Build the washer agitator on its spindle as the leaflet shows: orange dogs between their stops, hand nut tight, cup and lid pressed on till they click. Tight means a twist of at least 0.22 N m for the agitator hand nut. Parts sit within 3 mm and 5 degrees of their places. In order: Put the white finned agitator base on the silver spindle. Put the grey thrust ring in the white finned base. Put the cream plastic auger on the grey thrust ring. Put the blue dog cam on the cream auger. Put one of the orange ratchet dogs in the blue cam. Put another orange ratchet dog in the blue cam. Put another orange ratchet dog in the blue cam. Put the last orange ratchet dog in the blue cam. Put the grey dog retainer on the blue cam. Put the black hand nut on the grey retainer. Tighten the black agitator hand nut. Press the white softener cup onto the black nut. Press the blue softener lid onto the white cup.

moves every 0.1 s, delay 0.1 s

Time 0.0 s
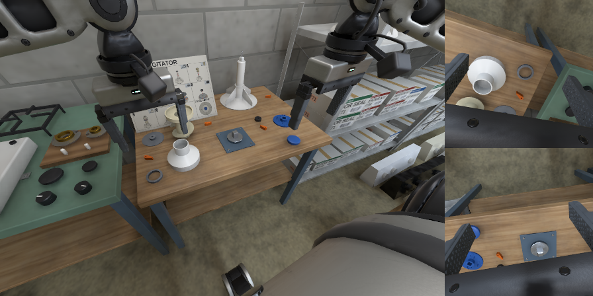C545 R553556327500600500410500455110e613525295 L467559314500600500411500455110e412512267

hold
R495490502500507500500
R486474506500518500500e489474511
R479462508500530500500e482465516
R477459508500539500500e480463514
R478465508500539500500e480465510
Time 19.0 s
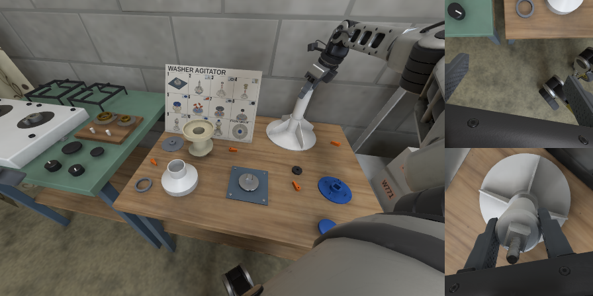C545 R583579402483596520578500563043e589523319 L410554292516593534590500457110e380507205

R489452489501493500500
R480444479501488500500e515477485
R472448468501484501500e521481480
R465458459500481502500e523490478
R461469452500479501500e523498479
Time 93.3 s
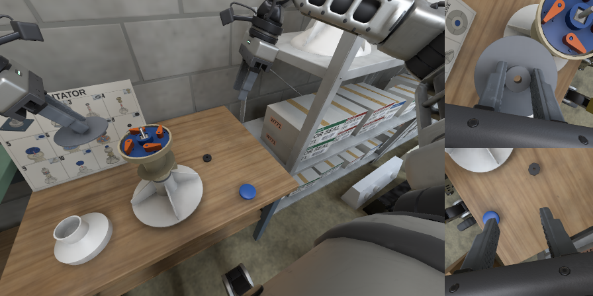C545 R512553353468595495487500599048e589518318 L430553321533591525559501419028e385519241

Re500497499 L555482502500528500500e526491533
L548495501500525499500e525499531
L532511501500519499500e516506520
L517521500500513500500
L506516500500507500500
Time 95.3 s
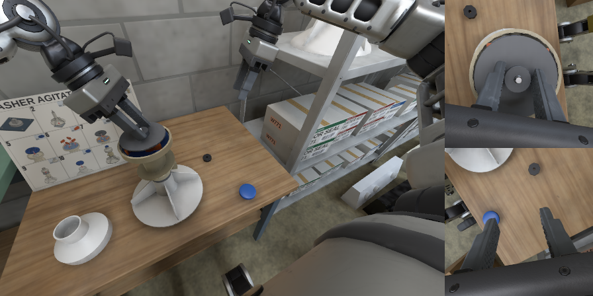C545 R512553353468595495487500599048e589518318 L458560321541591504509500400045e397522259

hold
R498503500500499500500 L499497500
R492518502500495498500 L499484500
R486535504501490497500 L498470497
R481547505502485495500 L490466486500500501500
R479553505503480493500 L479470472500500502500
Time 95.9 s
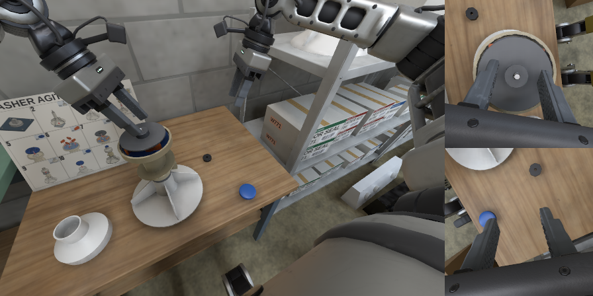C545 R509560354471595493479500598048e586520320 L457553321541591504509500400046e398519258

R478556505504475492500e464511517 L468484459499500502500
R478557506505471491500 L462498450499500503500e468500453
R478556507506470491500 L460508447499500503500e468506446
R478556508507471492500 L460513446499500502500e472511443
R478556508507474494500 L460515447499501502500e478513442
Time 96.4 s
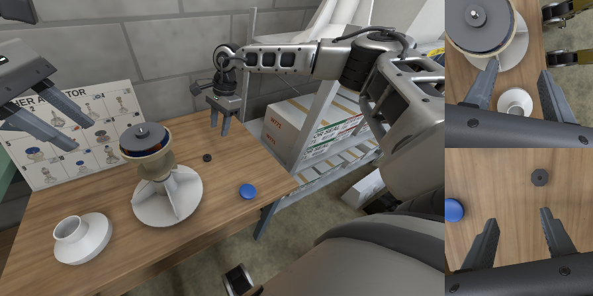C545 R497591357490599491436501577048e566527329 L440547299537593504510501400046e384517238

R478555508507478496500 L461514448499501502500
R480547507506484498500 L467510454499500502500
R484536506504489498500 L474506464
R491519504 L485503480
R497506501501499500500 L495502493
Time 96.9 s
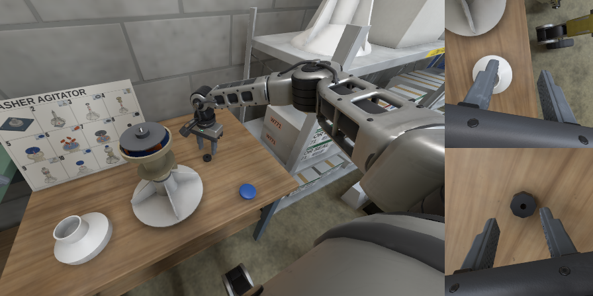C545 R486617361500600499413501549048e547539330 L422552274534594504510501401046e376523208

hold
L500500500
hold
hold
R501509501500492501500
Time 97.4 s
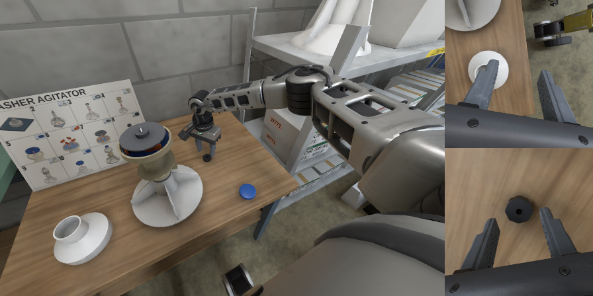C545 R486619361500600500412500548048e546540330 L420553272534594503510500400046e376524206

R501519502500485501500
R501524501500488500500
R500522500
R500514500
hold
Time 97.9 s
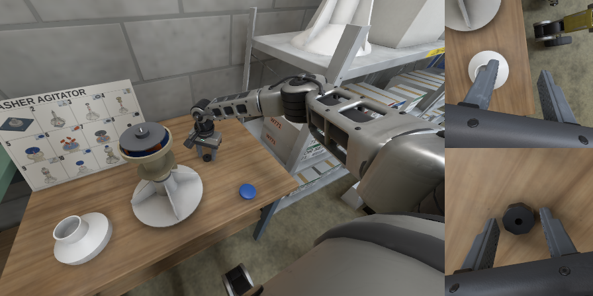C545 R486628361500600500406500534048e545545329 L420553272534594503510500400046e376524207

hold
hold
R500500500500500500460
R500500500500500500460
R500500500500500500460
R500500500500500500490
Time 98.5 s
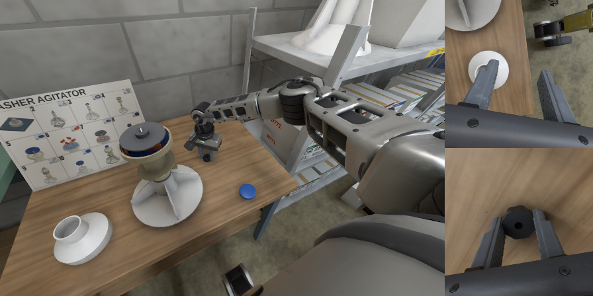C545 R486629361500600500406500534033e544545329 L420553272534594503510500400046e376524207

R500493499500500500490
R501482499500500500490
R505476496500498500500
R511479489500495500500
R518478479500492500500
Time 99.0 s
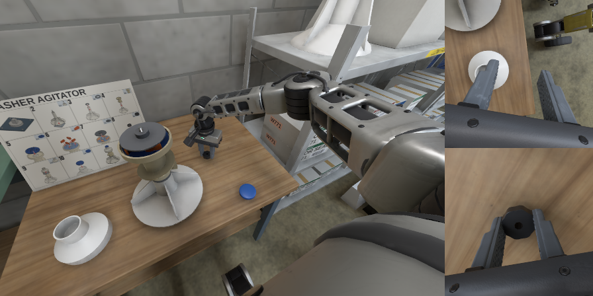C545 R487623361500600500405499533032e547542330 L420553272534594503510500400046e376524207

R523469468500488500500
R522458461499484500500
R516452459499481499500
R508449461499478499500e518474496
R501447463499476499500e511471496
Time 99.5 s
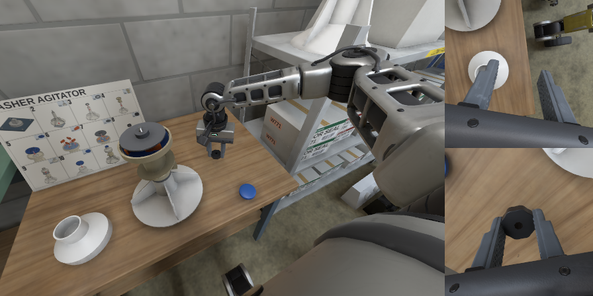C545 R497604344499600501400499508032e565531329 L420553272534594503510500400046e376524207

R495446464499473500500
R490446465499471499500
R483445469499469499500
R477446471499468499500
R470448475499467500500
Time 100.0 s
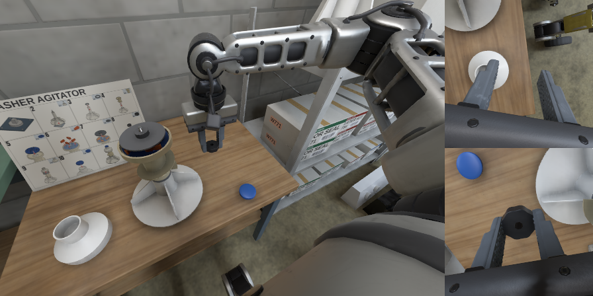C545 R493575325500600500409500458032e565517328 L420552272534594503510500400046e376524207

R464450479500467500500e461474497
R456457486500468500500
R448468495500470500500
R447483505500475500500
R452498513500482500500
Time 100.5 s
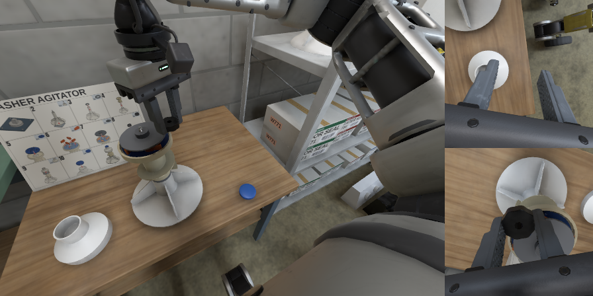C545 R472550316500600500449500414032e542506326 L420553272534594503510500400046e376524207

R464508515500488501500
R479513511500494501500
R491511507501498501500
hold
hold
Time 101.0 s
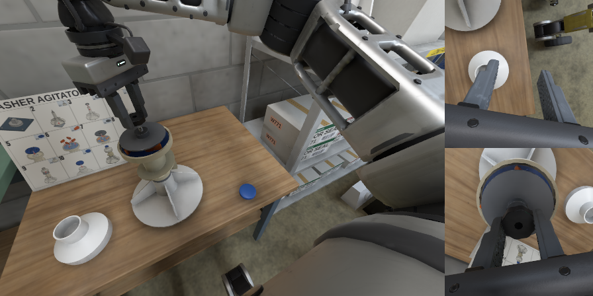C545 R456552321501600499468499405032e527508324 L420553272534594503510500400046e376524207

hold
R501504500
R501509500
R500510501500500499500
R500509501
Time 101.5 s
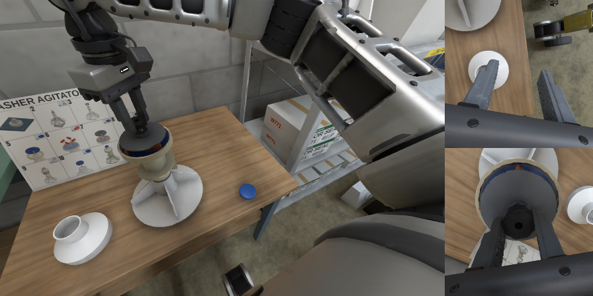C545 R456555321500600500468500405032e527509324 L420553272534594503510500400046e376524207

hold
hold
R500502500
hold
R500502500500504500500
R500502500500525500500e501495499
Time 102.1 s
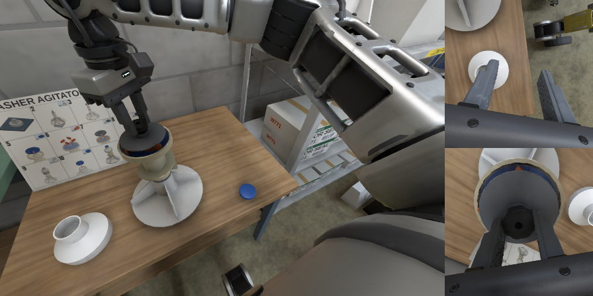C545 R456557321501600500467500406032e527510324 L420553272534594503510500400046e376524207

R500502500500547500500
R500502500500557500500
R500502500500559500500
R500502499500560500500e501491497
R500502499500560500500
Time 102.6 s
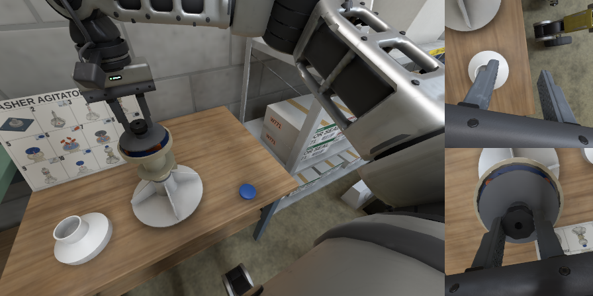C545 R456557322500600499406500467032e527508324 L420553272534594503510500400046e376524207

R499503499500559500500
R499503500500559500500
R499503500500560500500e500490496
R499503499500560500500
R499503499500560500500
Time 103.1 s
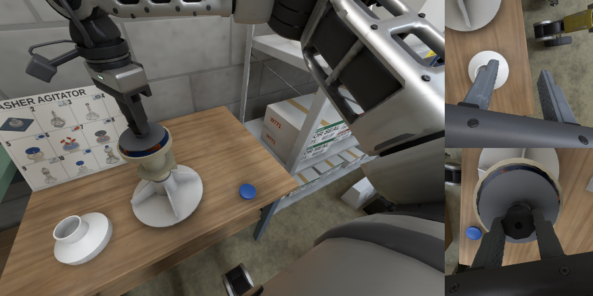C545 R456557322500600500428500570032e528502322 L420553272534594503510500400046e376524207

R499503500500560500500
R499503500500560500500e500489494
R499503500500559500500
R499503500500559500500
R499503500500560500500e499487492
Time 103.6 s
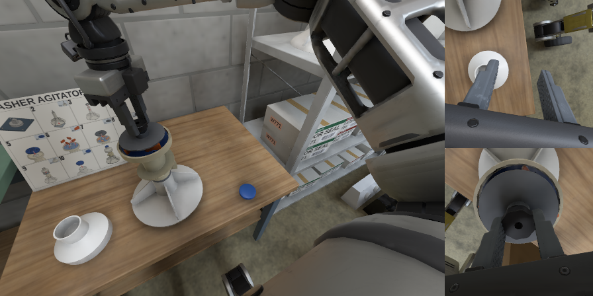C545 R456557322500600500530500595032e528497319 L420553272534594503510500400046e376524207

R499503500500560500500
R499503500500560501500
R499503500500560501500
R499503500500560500500e496487488
R499503501500560500500
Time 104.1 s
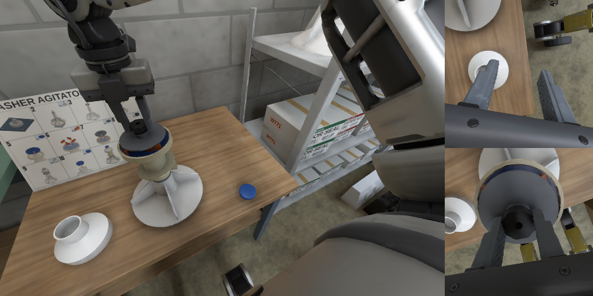C545 R456557321500600500599500515032e526490314 L420553272534594503510500400046e376524207

R500503501500559500500
R500503501500559500500
R500503501500560500500
R500503501500560500500
R500503501501556500500e491487483
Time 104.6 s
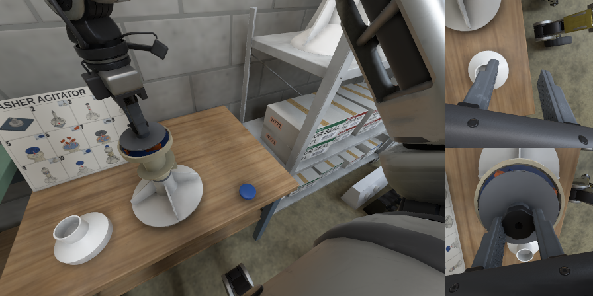C545 R456557321500600500558500419032e524483308 L420553272534594503510500400046e376524207

R500503501500535500500
R500502501500513500500
hold
hold
R500502501500501500512
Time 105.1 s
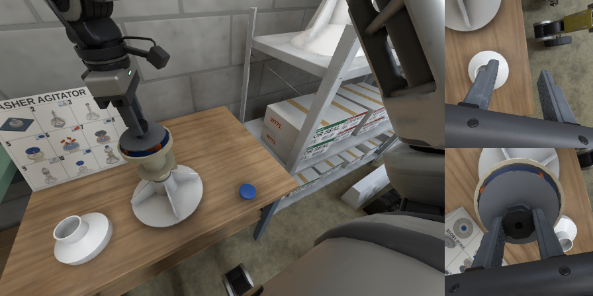C545 R456557321501600500520500402032e521480303 L420553272534594503510500400046e376524207

hold
R500502500
hold
R500500500501496500500
R500499500500476500500
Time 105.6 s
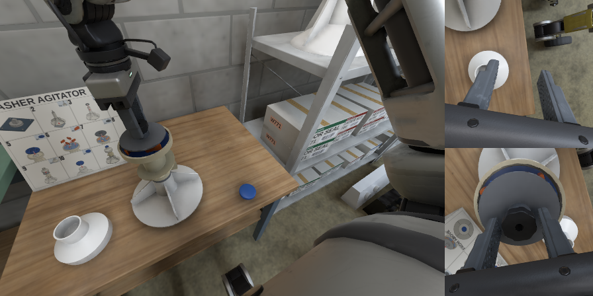C545 R456558321501600500520500402044e521480303 L420553272534594503510500400046e376524207

R500500500500455500500
R500501500500446500500
R500500500500444500500
R500500500500444500500
R500500500500444500500
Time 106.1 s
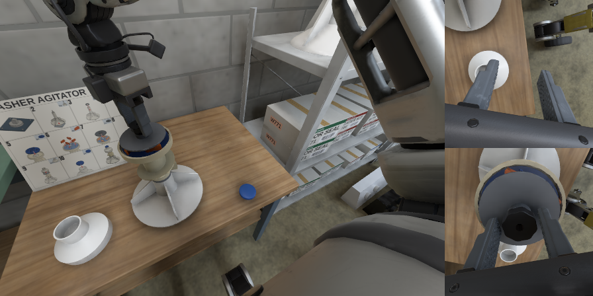C545 R456558321500600501582500443044e524485309 L420553272534594503510500400046e376524207

R500500500500444500500
R500500500500444500500e504511509
R500500500500444500500
R500500500500444500500
R500500500500444500500
